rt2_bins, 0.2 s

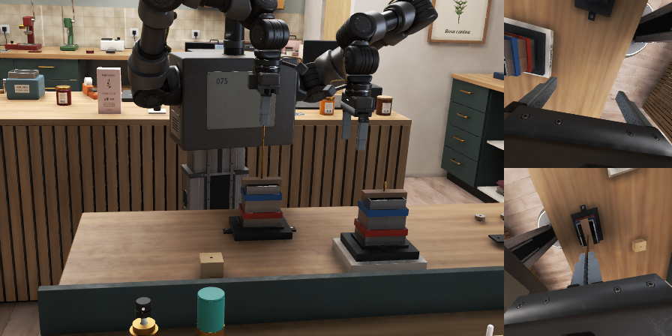R 395 -34 301, -1 -1 -100, 97 -23 0, 4. L 421 210 242, 0 0 -100, -98 19 0, 110. Base. Camera 1691 -568 596, -89 35 -29, 35 93 4

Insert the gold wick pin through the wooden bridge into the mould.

0 128 128 108 128 128 128 254 128 128 128 128 128 128 1 128 128 128
